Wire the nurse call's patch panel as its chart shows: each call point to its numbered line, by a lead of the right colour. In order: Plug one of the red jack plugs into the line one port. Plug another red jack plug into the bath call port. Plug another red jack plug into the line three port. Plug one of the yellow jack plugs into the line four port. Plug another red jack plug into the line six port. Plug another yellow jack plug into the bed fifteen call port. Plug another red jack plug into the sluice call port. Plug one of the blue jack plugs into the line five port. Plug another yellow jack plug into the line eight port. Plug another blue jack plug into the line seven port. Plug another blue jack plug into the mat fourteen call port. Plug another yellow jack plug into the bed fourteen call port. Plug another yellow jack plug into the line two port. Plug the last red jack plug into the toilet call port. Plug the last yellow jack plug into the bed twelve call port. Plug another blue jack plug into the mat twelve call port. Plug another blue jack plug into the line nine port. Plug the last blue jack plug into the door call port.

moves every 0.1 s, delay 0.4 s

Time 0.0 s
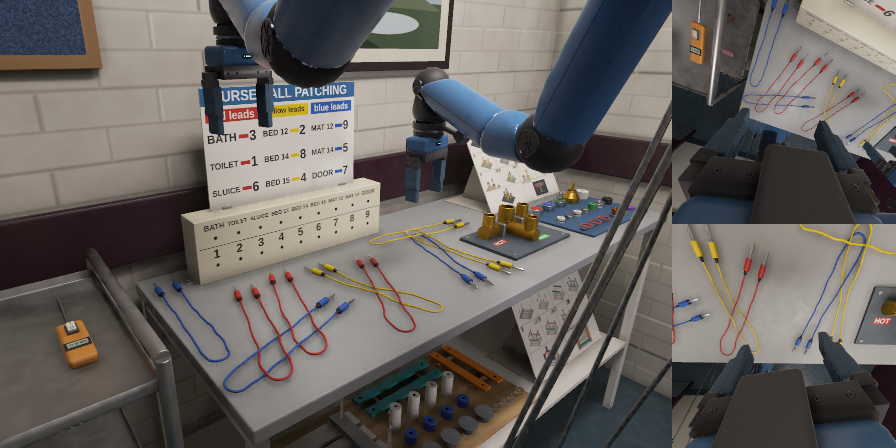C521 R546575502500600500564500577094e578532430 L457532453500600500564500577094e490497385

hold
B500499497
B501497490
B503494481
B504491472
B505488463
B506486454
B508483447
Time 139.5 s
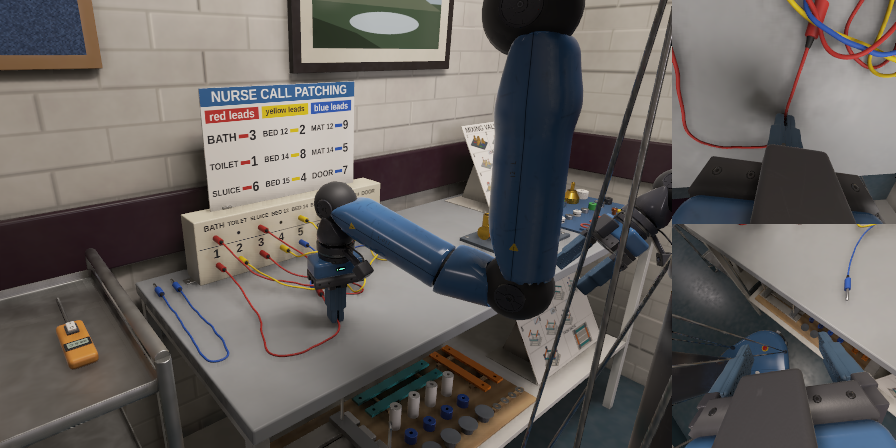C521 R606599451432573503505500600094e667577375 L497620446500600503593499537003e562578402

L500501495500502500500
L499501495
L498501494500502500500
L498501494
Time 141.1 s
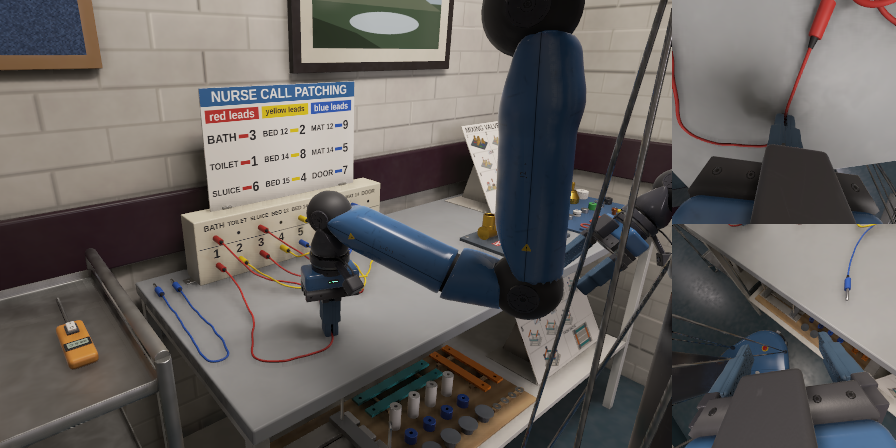C521 R606599451432573503505500600094e667577375 L494622437500600503596499527003e565578402

L498500494500502500500
L499500495
hold
hold
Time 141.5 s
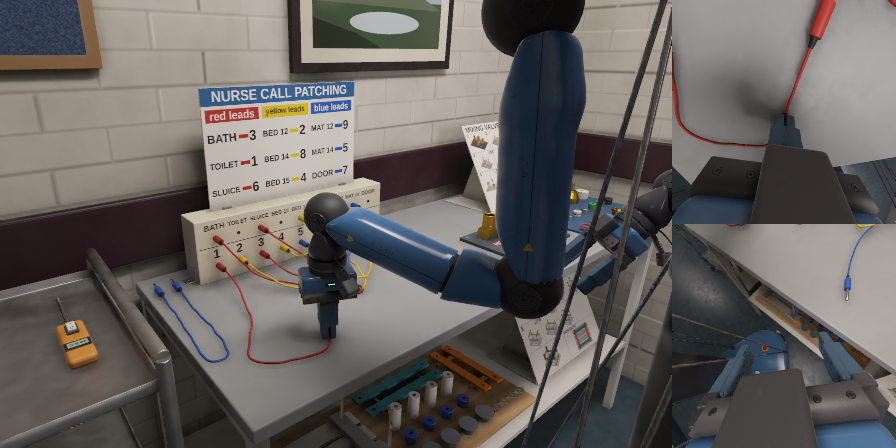C521 R606599451432573503505500600094e667577375 L493622435500600503597499524003e565578402

hold
L500500500500500500526
hold
hold
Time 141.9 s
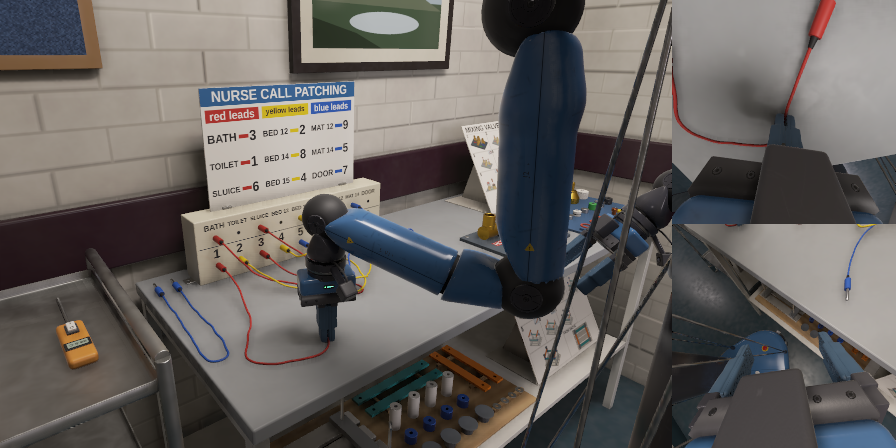C521 R606599451432573503505500600094e667577375 L493622433500600503597499522003e566578403

hold
hold
hold
L500496500
L500490500
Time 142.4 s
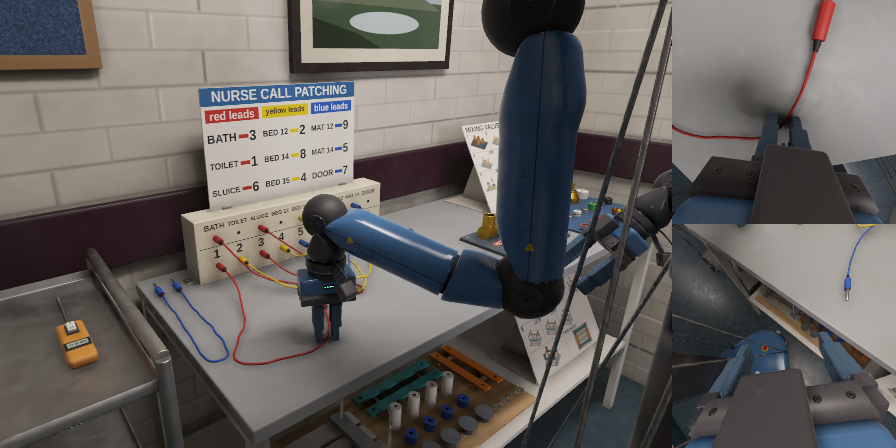C521 R606599451432573503505500600094e667577375 L493622433500600503597499522026e566578402

L499480502501501501500
L499469506504502503500
L499465514507503505500
L497469525509504505500
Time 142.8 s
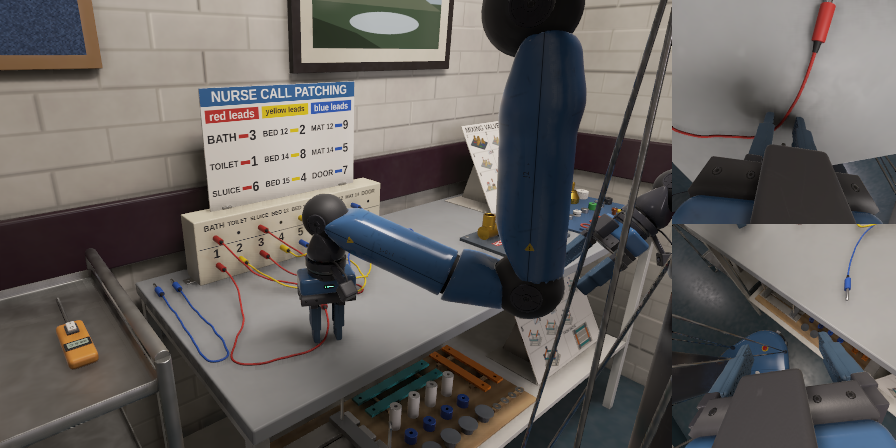C521 R606599451432573503505500600094e667577375 L493621433500600503597499522029e566578403

L496479536510505503500
L494491545509507499500
L494504545507506497500
L495515535504503498500
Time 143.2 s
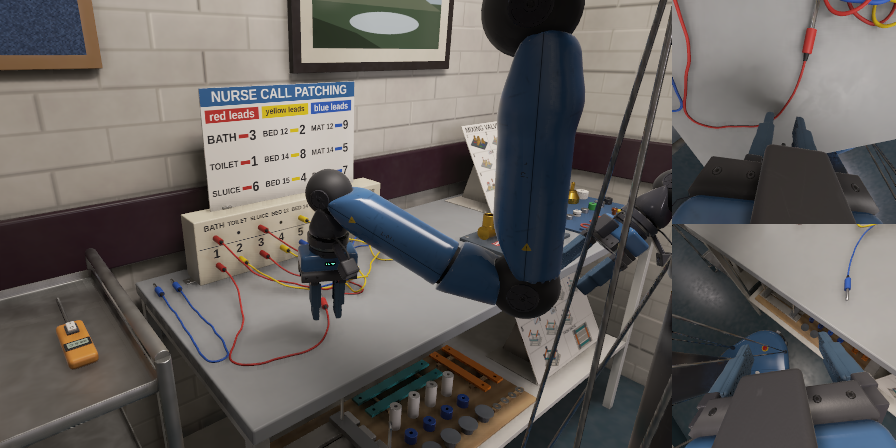C521 R606599451432573503505500600094e667577375 L493609436496600509598502520029e564578403

L497519522502501500500
L499516510
L501511502
hold
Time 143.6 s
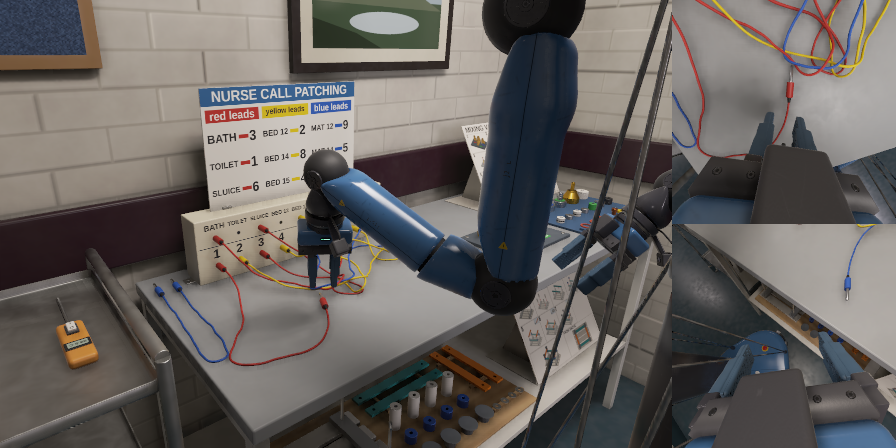C521 R606599451432573503505500600094e667577375 L490605454497598522599501511029e557579406

hold
L499501500
hold
L500501501
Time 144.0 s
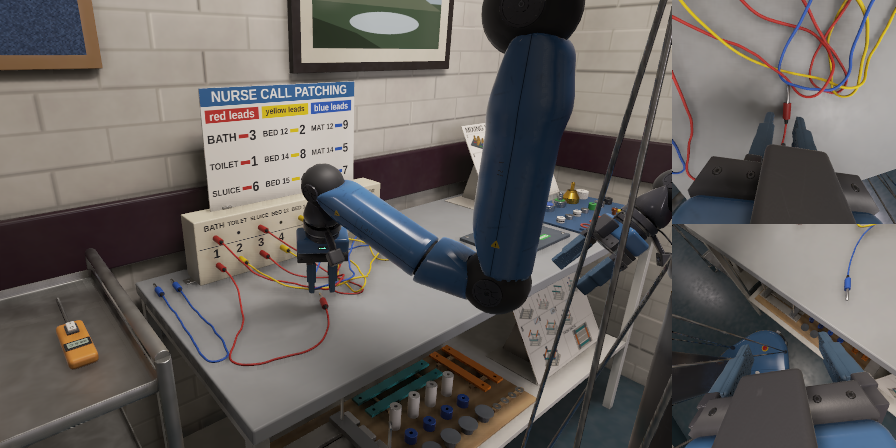C521 R606599451432573503505500600094e667577375 L490611460497597523599501511029e556579406

L502504502500498500500
L502510503500495500500
L502515504500491500500
L502517504500491499500
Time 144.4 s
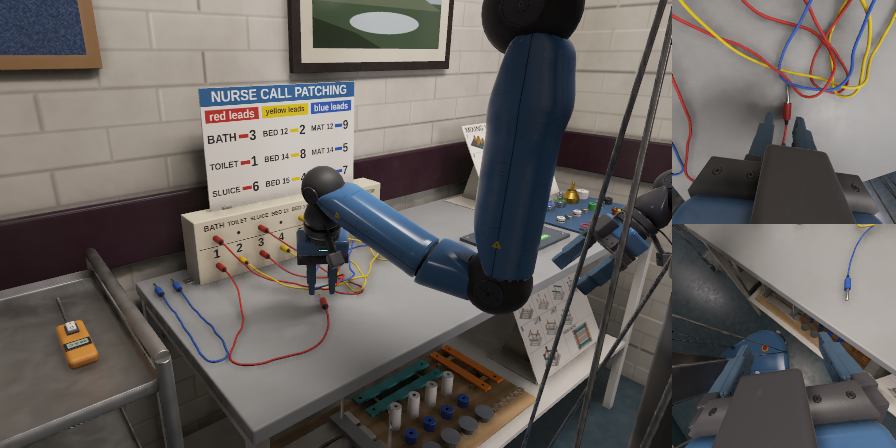C521 R606599451432573503505500600094e667577375 L490612460497597523599501511029e556579406

L501516502
L500512501
L500508501
L500504501501500501471
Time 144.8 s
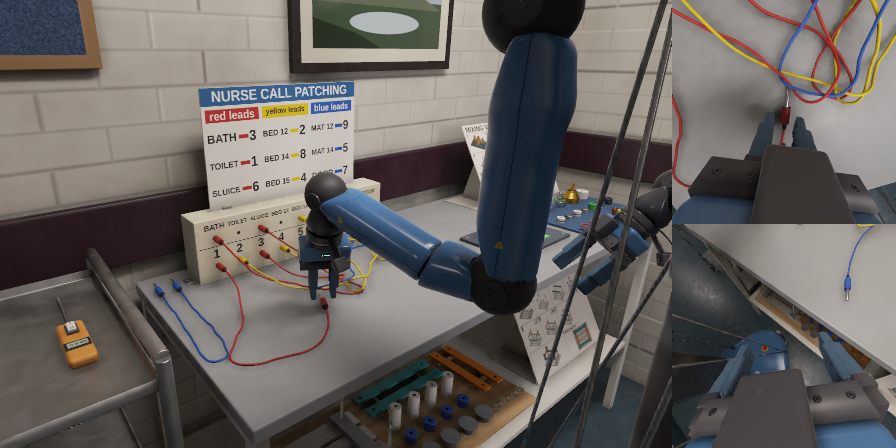C521 R606599451432573503505500600094e667577375 L490616461495597523598500518029e558579405

hold
L500501500500500500500
hold
hold
